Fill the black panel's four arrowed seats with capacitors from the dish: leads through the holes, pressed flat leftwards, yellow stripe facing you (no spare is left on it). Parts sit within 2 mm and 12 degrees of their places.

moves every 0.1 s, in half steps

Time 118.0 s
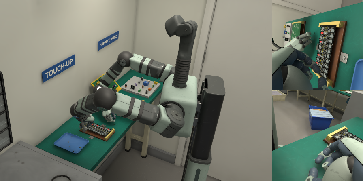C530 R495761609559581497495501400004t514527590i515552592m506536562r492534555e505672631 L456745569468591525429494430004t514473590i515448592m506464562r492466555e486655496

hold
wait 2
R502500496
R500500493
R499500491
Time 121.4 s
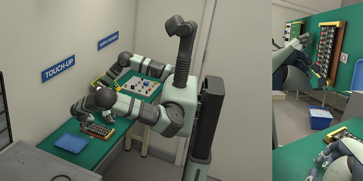C530 R494762608559581497495501400004t514527590i515552592m506536562r492534555e505672631 L456745569468591525429494430004t514473590i515448592m506464562r492466555e486655496

R499500491
R500498493
R500498493
R500500493
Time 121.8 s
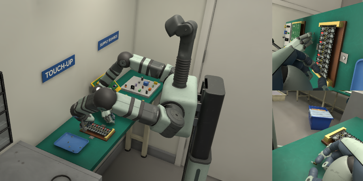C530 R493762607559581498495501400004t514527590i515552592m506536562r492534555e505672631 L456745569468591525429494430004t514473590i515448592m506464562r492466555e486655496

R500500493
R500500493
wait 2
R502498499
hold
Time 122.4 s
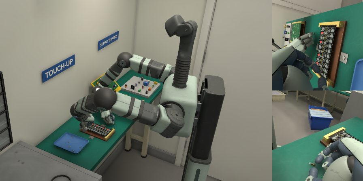C530 R493762605559581497495501400004t514527590i515552592m506536562r492534555e504673630 L456745569468591525429494430004t514473590i515448592m506464562r492466555e486655496

hold
R506498501
R508498504
R509498506
R507498507
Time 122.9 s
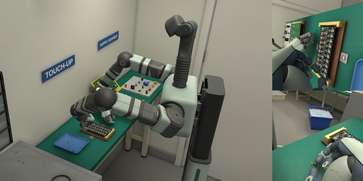C530 R494762606559581497495501400004t514527590i515552592m506536562r492534555e505672630 L456745569468591525429494430004t514473590i515448592m506464562r492466555e486655496

R507496507
R507496507
R505498504
R504500502
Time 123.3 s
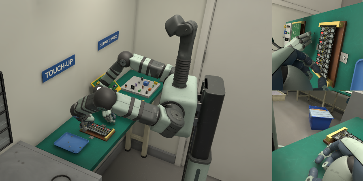C530 R495761608559581497495501400004t514527590i515552592m506536562r492534555e505671631 L456745569468591525429494430004t514473590i515448592m506464562r492466555e486655496

R502498503
R502498503
hold
R504500502
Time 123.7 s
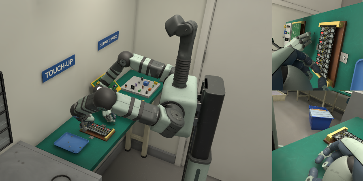C530 R495761609559581497495501400004t514527590i515552592m506536562r492534555e505672631 L456745569468591525429494430004t514473590i515448592m506464562r492466555e486655496

R502498503
R502498503
hold
hold
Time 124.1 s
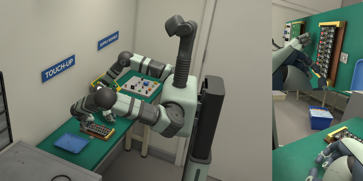C530 R495761609559581497495501400004t514527590i515552592m506536562r492534555e505672632 L456745569468591525429494430004t514473590i515448592m506464562r492466555e486655496

R502500496
R500500493
R499500491
R499498491
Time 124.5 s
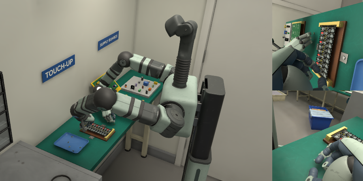C530 R494762608559581497495501400004t514527590i515552592m506536562r492534555e505672631 L456745569468591525429494430004t514473590i515448592m506464562r492466555e486655496

R500498493
R500500493
R500500493
R499500491
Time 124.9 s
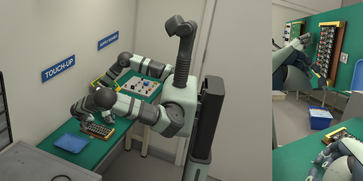C530 R494762607559581497495501400004t514527590i515552592m506536562r492534555e505672631 L456745569468591525429494430004t514473590i515448592m506464562r492466555e486655496

R499498491
R500498493
hold
R503500498
hold
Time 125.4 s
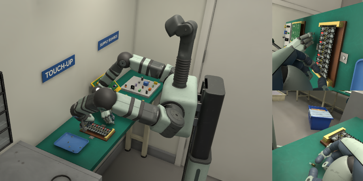C530 R493762605559581497495501400004t514527590i515552592m506536562r492534555e504672630 L456745569468591525429494430004t514473590i515448592m506464562r492466555e486655496

hold
R504498502
R506498506
R507498507
R507498507
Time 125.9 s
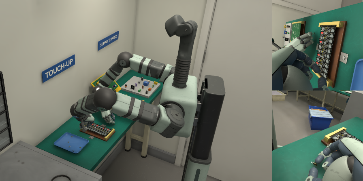C530 R494762606559581497495501400004t514527590i515552592m506536562r492534555e505672631 L456745569468591525429494430004t514473590i515448592m506464562r492466555e486655496

R507496507
R508496504
R505498504
hold
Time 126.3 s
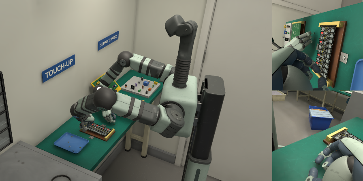C530 R495761608559581497495501400004t514527590i515552592m506536562r492534555e505671631 L456745569468591525429494430004t514473590i515448592m506464562r492466555e486655496

R502500503
R502498503
R502498503
R504498502
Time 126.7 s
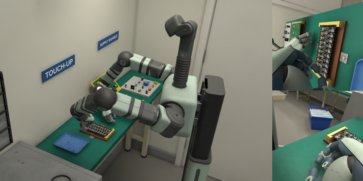C530 R495761609559581497495501400004t514527590i515552592m506536562r492534555e505672632 L456745569468591525429494430004t514473590i515448592m506464562r492466555e486655496

R504500502
R502498503
hold
R502498499
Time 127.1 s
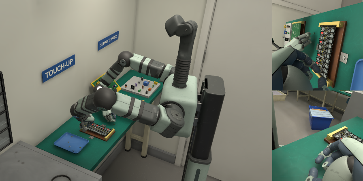C530 R495761609559581497495501400004t514527590i515552592m506536562r492534555e505672632 L456745569468591525429494430004t514473590i515448592m506464562r492466555e486655496

R501500494
R500500493
R500500493
R499498491
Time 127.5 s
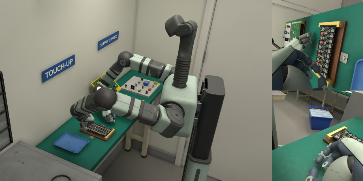C530 R494762608559581497495501400004t514527590i515552592m506536562r492534555e505672632 L456745569468591525429494430004t514473590i515448592m506464562r492466555e486655496

R499498491
R500500493
R502500492
R501500490
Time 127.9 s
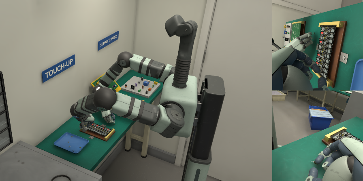C530 R494762607559581498495501400004t514527590i515552592m506536562r492534555e505672631 L456745569468591525429494430004t514473590i515448592m506464562r492466555e486655496

R499500491
R500500493
hold
hold
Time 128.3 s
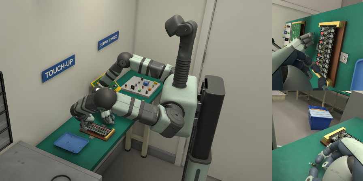C530 R493762605559581497495501400004t514527590i515552592m506536562r492534555e504672630 L456745569468591525429494430004t514473590i515448592m506464562r492466555e486655496

hold
R504498502
R506498506
R507496507
R507496507
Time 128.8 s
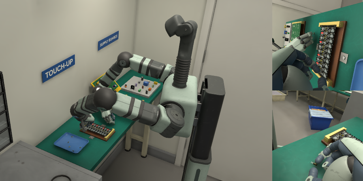C530 R494762606559581497495501400004t514527590i515552592m506536562r492534555e505672630 L456745569468591525429494430004t514473590i515448592m506464562r492466555e486655496

R507498507
R507498507
R506498506
R502498503
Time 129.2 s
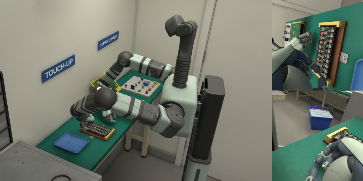C530 R495761608559581497495501400004t514527590i515552592m506536562r492534555e505671631 L456745569468591525429494430004t514473590i515448592m506464562r492466555e486655496

R502498503
hold
R504500502
R502498503
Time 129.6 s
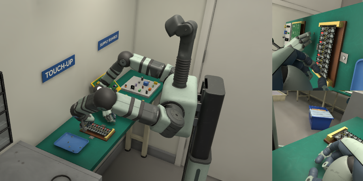C530 R495761609559581497495501400004t514527590i515552592m506536562r492534555e505672632 L456745569468591525429494430004t514473590i515448592m506464562r492466555e486655496

R502498503
hold
R503500501
hold
R501498497
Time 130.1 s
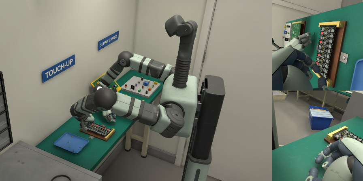C530 R495762610559581497495501400004t514527590i515552592m506536562r492534555e505672632 L456745569468591525429494430004t514473590i515448592m506464562r492466555e486655496

R500498493
R499500491
R499500491
R499500491
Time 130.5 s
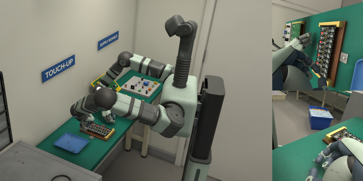C530 R494762608559581497495501400004t514527590i515552592m506536562r492534555e505672631 L456745569468591525429494430004t514473590i515448592m506464562r492466555e486655496

R501500490
R502498492
R500498493
R499500491
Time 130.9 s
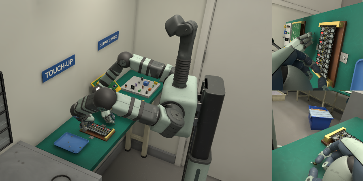C530 R493762606559581497495501400004t514527590i515552592m506536562r492534555e505672631 L456745569468591525429494430004t514473590i515448592m506464562r492466555e486655496

R500500493
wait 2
R503498498
hold
Rt500501500i500498500
Rt500505500i500495500
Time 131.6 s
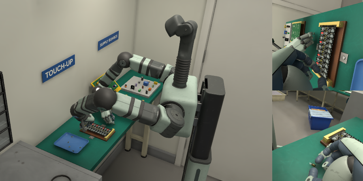C530 R493762605559581497495501400004t514528590i515552592m506536562r492534555e504672630 L456745569468591525429494430004t514473590i515448592m506464562r492466555e486655496

hold
Ri501495500
Rt500503501i501495500
Ri501495499
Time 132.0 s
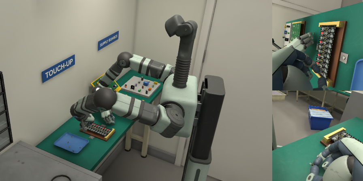C530 R493762605559581497495501400000t514532590i516545592m506536562r492534555e504672630 L456745569468591525429494430004t514473590i515448592m506464562r492466555e486655496

Rt500503500
Rt500500499i500499500
Rt500503498i500497499m500500499r500500499
Rm500500497r500500498
Rr500500497
R502498499t501502499
R502492499t501500499i500501499r499500500
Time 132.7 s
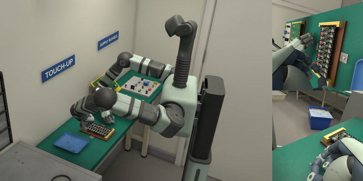C530 R493762605559581497495501400000t514534590i516543592m506537560r492534552e504672630 L456745569468591525429494430004t514473590i515448592m506464562r492466555e486655496

R498484501t500496500i499505500m500500502r500500502
R480478506t500494500i499508500r500500503
R464474507498498501500i499507500
R473482506m499500501
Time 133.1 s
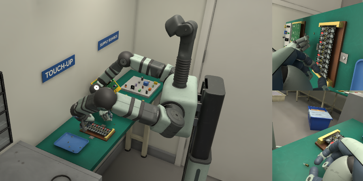C530 R489757606559581497495500400002t514529590i515550591m506537561r492534555e505673633 L456745568468591525429494430004t514473590i515448592m506464562r492466555e486655496

R492494503500500500500
hold
hold
hold
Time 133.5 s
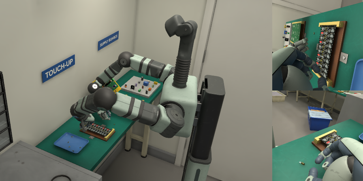C530 R487757607559581497495500400004t514527590i515551591m505536562r492534555e506673634 L456745569468591525429494430004t514473590i515448592m506464562r492466555e486655496

hold
R512502497
R520506494
R523508492
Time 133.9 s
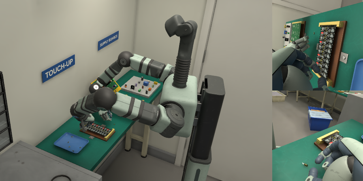C530 R490758606559581497495500400004t514527590i515551591m505536562r492534555e505672633 L456745569468591525429494430004t514473590i515448592m506464562r492466555e486655496

R523508492
R524508493
R522508493e493506486
R514508496500502500500
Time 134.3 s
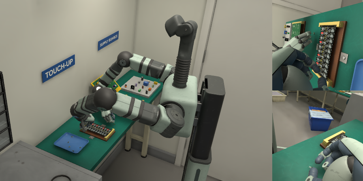C530 R494760605559581497495500400004t514527590i515551591m505536562r492534555e504671629 L456745569468591525429494430004t514473590i515448592m506464562r492466555e486655496

R506510498
R503508501500500500500
R503506501
hold
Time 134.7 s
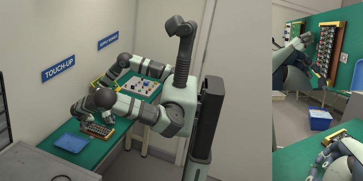C530 R494762605559581497495500400004t514527590i515551591m505536562r492534555e504672629 L456745569468591525429494430004t514473590i515448592m506464562r492466555e486655496

hold
hold
R504498502500502500500
R504498507500504500500
R504498509500504500500
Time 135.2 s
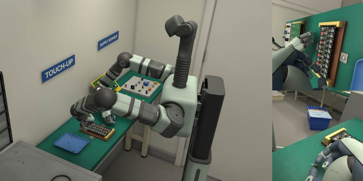C530 R494762606559581496493500400004t514527590i515551591m505536562r492534555e504672629 L456745569468591525429494430004t514473590i515448592m506464562r492466555e486655496

R507498510500504500500
R506498508500504500500
R506498508500504500500
R504498507
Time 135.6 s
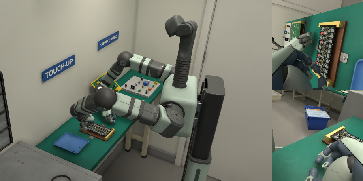C530 R495762608559581494490500401004t514527590i515551591m505536562r492534555e505672631 L456745569468591525429494430004t514473590i515448592m506464562r492466555e486655496

hold
R503498501
R503498501
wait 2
R501500497
R498500494
